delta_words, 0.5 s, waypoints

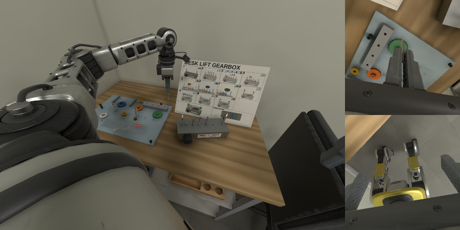R 254 144 30, 0 100 0, 71 0 -71, 110. L -22 289 498, 0 100 0, 5 0 -100, 5. Base. Head 45 43. Camera 468, 0 68 73, 100 0 0

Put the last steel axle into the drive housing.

R right 0 L right 164 up 33 near 89 tipaway 0 close 5 B500500500 E499500
